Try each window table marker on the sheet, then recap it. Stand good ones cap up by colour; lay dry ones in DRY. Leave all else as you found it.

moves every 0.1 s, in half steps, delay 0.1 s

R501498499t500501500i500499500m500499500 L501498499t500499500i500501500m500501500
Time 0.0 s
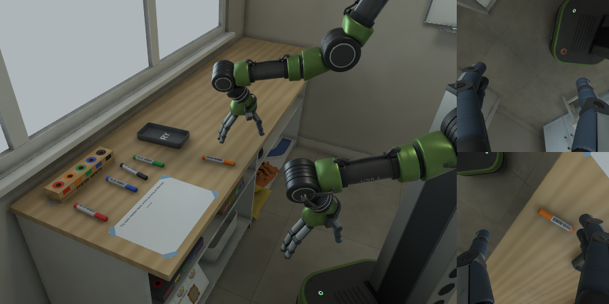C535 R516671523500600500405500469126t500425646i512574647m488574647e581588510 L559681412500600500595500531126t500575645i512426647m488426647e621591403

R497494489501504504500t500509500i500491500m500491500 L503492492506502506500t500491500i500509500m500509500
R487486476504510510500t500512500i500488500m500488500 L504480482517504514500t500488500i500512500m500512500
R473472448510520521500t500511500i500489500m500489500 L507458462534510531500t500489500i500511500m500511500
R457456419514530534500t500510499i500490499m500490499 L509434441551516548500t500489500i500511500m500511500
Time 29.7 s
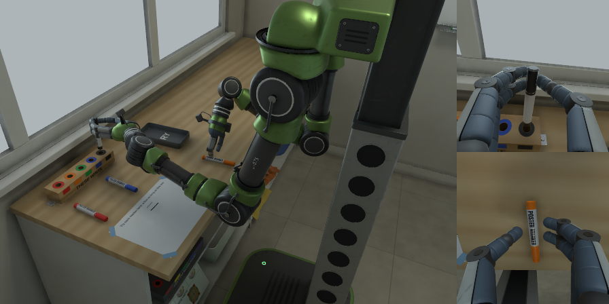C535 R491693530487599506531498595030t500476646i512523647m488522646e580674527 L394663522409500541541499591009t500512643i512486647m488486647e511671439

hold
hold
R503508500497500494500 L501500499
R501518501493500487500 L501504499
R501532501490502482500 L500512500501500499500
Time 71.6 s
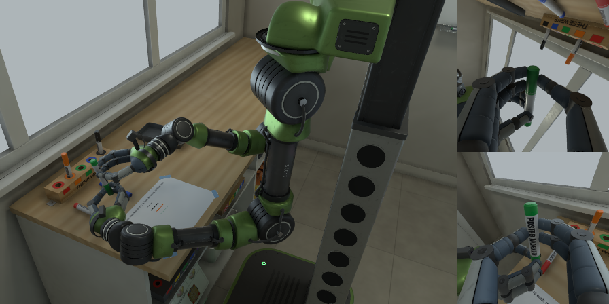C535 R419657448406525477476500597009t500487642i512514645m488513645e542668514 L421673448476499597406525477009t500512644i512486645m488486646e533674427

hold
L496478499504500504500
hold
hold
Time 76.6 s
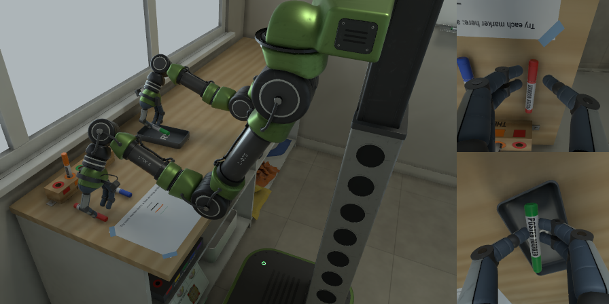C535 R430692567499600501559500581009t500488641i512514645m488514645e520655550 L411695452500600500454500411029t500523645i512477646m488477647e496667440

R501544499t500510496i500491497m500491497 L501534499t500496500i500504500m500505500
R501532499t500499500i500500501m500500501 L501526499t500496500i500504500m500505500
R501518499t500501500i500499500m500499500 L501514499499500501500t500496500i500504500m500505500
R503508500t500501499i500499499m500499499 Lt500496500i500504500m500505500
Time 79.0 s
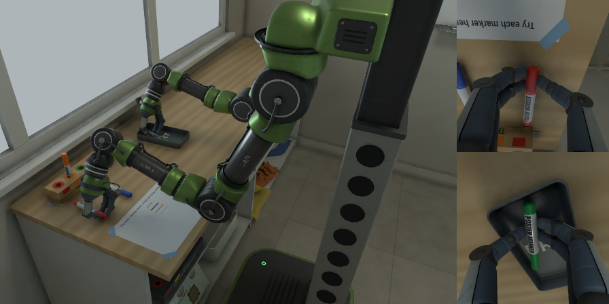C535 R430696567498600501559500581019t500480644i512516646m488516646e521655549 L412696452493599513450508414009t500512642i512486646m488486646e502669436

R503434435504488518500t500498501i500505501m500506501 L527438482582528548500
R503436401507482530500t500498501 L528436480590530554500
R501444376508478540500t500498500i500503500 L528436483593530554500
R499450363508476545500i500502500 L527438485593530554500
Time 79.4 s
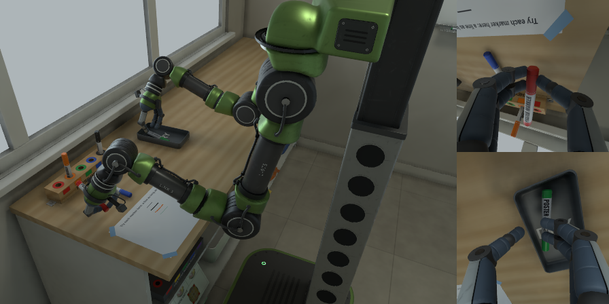C535 R430686554485599503553505585025t500478645i512520647m488521647e527661542 L415687450475579556433528431009t500512642i512486646m488486646e522674427

R499452357508474545500t500499500 L524440487593530554500
R499452354510472547500 L523442489592528553500
R499452352508472548500 L518448487582524548500
R499454352508472548500 L514458489565518537500i500536478
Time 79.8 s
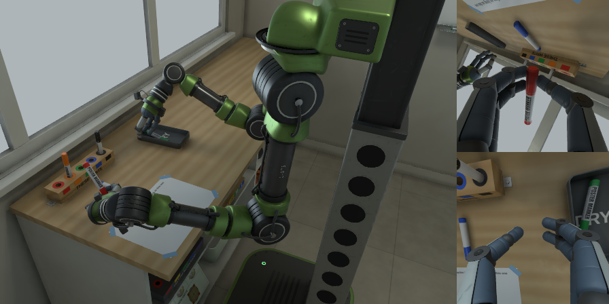C535 R429677529458591504536512593027t500477645i512522647m488522647e537667532 L419675449471528592413533463009t500512642i512486646m488486646e532674427

R499454352508472548500 L510470493544512527500
R501452353510472550500
R501452353510472550500
R499452352508472548500 L504496501504502501500
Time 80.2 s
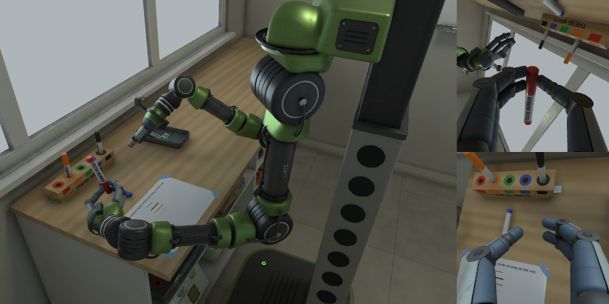C535 R428669503433574500515514598027t500477645i512522647m488522647e545670526 L421670447476500597406526476009t500512642i512486646m488486646e532674427

R498454353508472548500
R498452353508472548500 Lt500465476i500536477m500537477
R498454356510472550500
R496454357508472548500 L501498501
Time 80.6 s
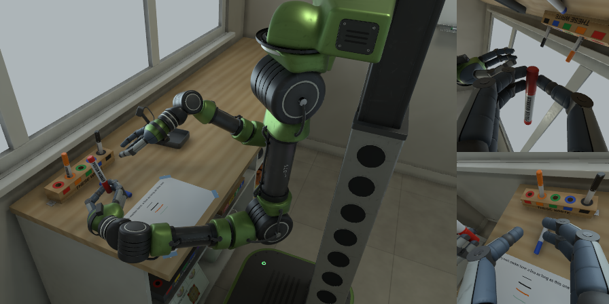C535 R427660476415552491495510599027t500477645i512522647m488522647e548670520 L421670447476499597406526477009t500512642i512486646m488486646e531674427

R492460367507474544500
R482470388505478537500
R475482418506484525500
R469494452503490514500
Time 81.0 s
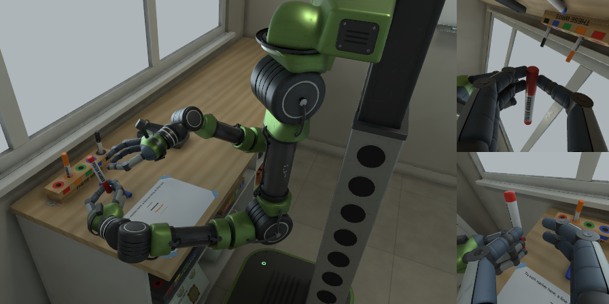C535 R424654453407530480479502598027t500477645i512522647m488522647e545669515 L421670447476499597406526477009t500512642i512486646m488486646e531674427

R472500477
R483502491500498503500
R493500499
hold
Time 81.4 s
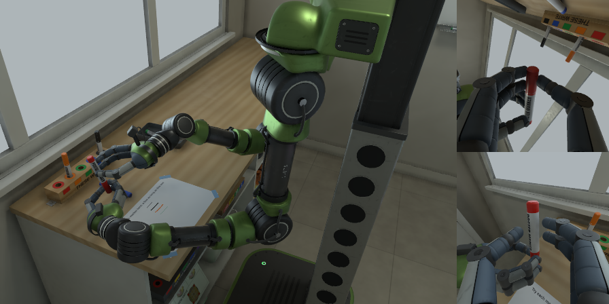C535 R419654448406526477476500597027t500477645i512522647m488522647e541667513 L421670447476499597406527477009t500512642i512486646m488486646e531674427

Lt500465477i500537476
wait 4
R503498503 L503498503
R504498504
hold
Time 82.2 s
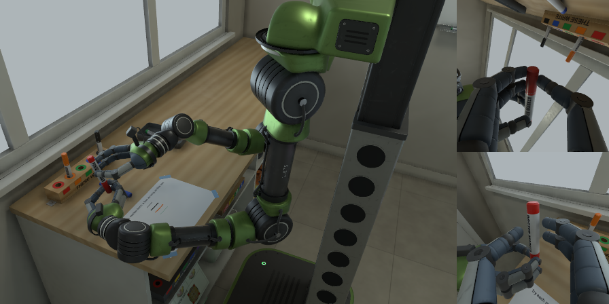C535 R419653449406526477476500597027t500477645i512522647m488522647e541667513 L421670447476499597406526477009t500512643i512486646m488486646e531674427

hold
hold
R500500500497500500500t500503500i500497500m500497500
R499500499494502497500t500505500i500495500m500495500 Lt500465478m500537476
R497500500493502496500m500495500
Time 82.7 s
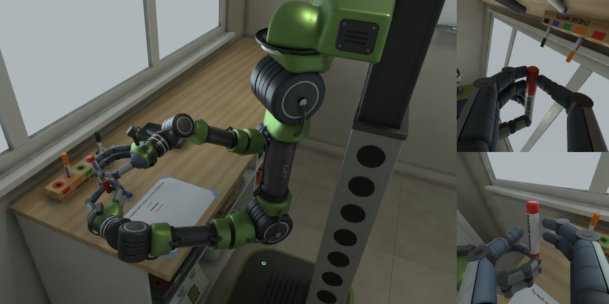C535 R419654449406526477476501597025t500479645i512521647m488520647e541667513 L421670448476499597406526477009t500512643i512486646m488486646e531674427

R497500500493502496500t500505500i500495500m500495500
R497500500494502497500t500505500i500495500m500495500
Rt500505500i500495500m500495500
Rt500499500i500498500m500499500
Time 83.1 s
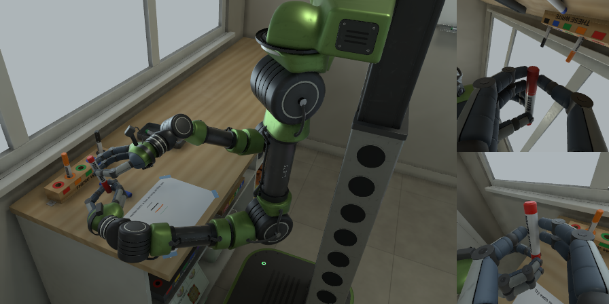C535 R418654448407527477478505597014t500484646i512515647m488515647e541667513 L421670448476499597406527477009t500513643i512486646m488487645e531674427

R501496501t500517492i500487494m500486494
R500490500t500533479i500474486m500473486
R499482501t500542467i500466479m500465478
R496470501t500540469m500465479
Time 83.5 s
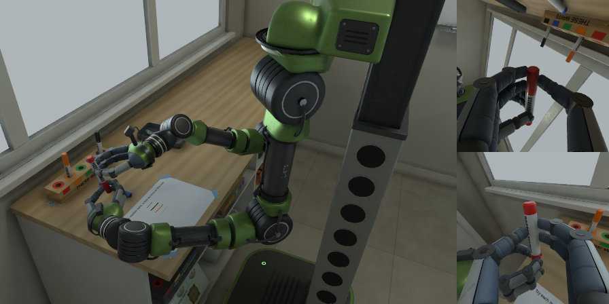C535 R418654448407527477478505597010t500487644i512513646m488514646e540667513 L421670448476499597406526477009t500513643i512486646m488487645e531674427

R493458501t500539471i500466480
R487446501t500538472
R490456501i500465479
R492462500
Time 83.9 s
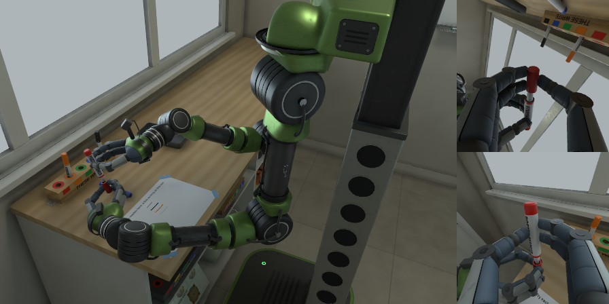C535 R416647448406527477478505597009t500488643i512514646m488514646e537665511 L421670448476499597406526477009t500513643i512486646m488487645e531674427

R496472501
hold
hold
R503498500
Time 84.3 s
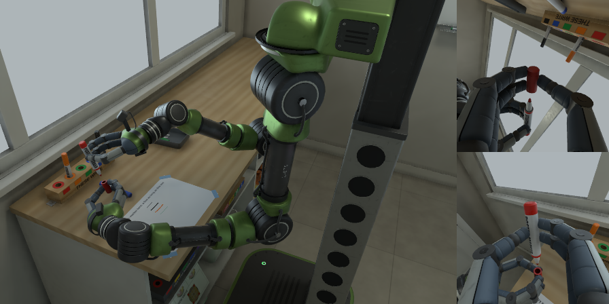C535 R415642448407527477478505597009t500488643i512514646m488514646e535664511 L421670448476499597406527477009t500513643i512486646m488487645e531674427

hold
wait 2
R514498503
R530498507
R555500513
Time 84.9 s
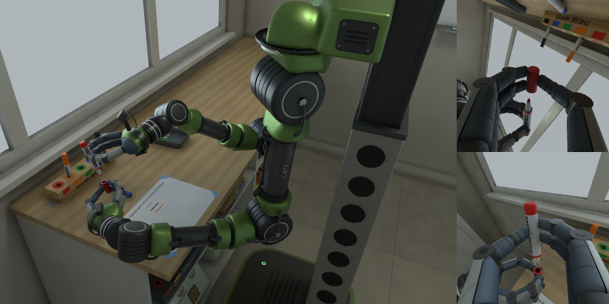C535 R417643449407527477478505597009t500488643i512514646m488514646e536665511 L421670448476499597406527477009t500513643i512486646m488487645e531674427

R578500516
R600506522
R614512525t500537473m500464478
R619530526
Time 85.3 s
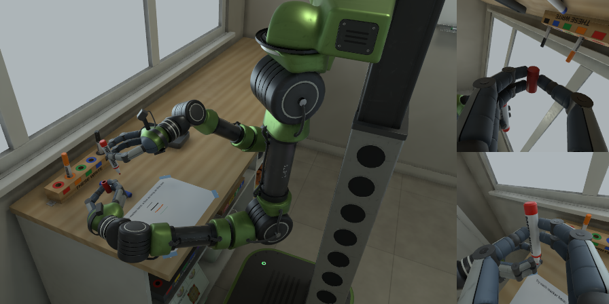C535 R432644452407527477478505597009t500488643i512514646m488514646e549670516 L421670448476499597406526477009t500513643i512486646m488487645e531674427

R617548525
R602578523
R582604517
R554628512 Lt500465478i500537475
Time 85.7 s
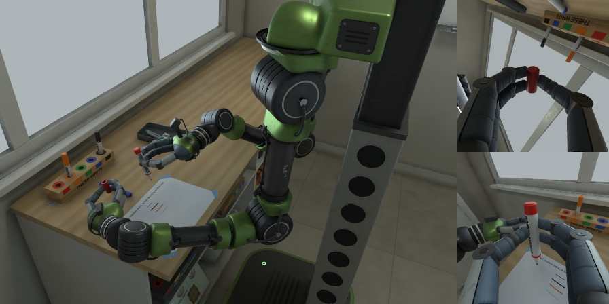C535 R450656456407527477478505597009t500488643i512514646m488514646e568674525 L421670448476499597406526477009t500513643i512486646m488487645e531674427

R532642507
R516638504
R507624504
R503590503
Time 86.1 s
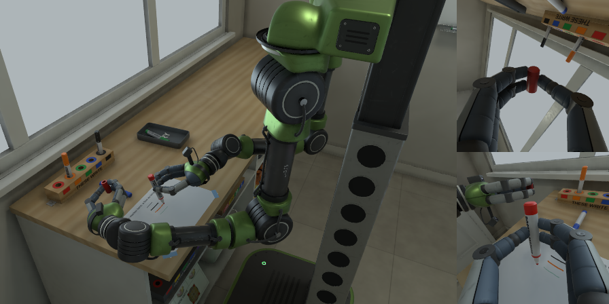C535 R454682457406527477478505597009t500488643i512514646m488514646e577674530 L421670448476499597406526477009t500513643i512487645m488487645e531674427

R503558503
R504528504
R504512507
R508504514
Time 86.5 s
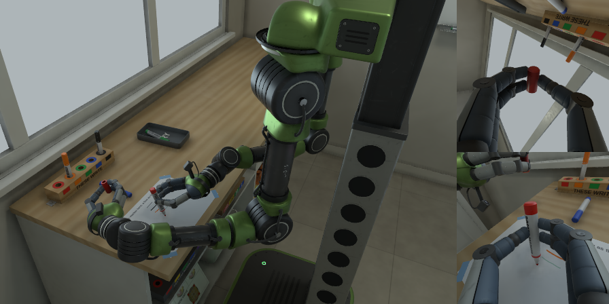C535 R454687458406527477478505597009t500488643i512514646m488514646e577674531 L421670448476499597406526477009t500513643i512487645m488487645e531674427

R513504521
R515504527t500537474i500465478
R518504530
R517504531
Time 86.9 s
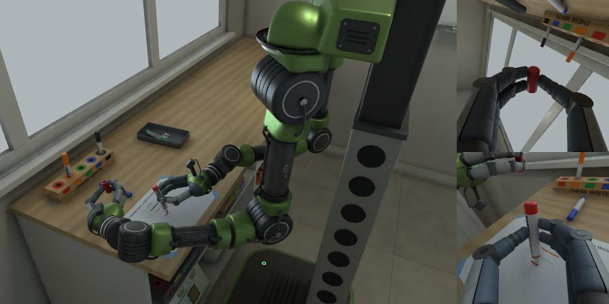C535 R456687462406527477478505597009t500488643i512514646m488514646e581674532 L421670448476499597406526477009t500513643i512487645m488487645e531674427

R515504527
R513504521
R510504516
hold
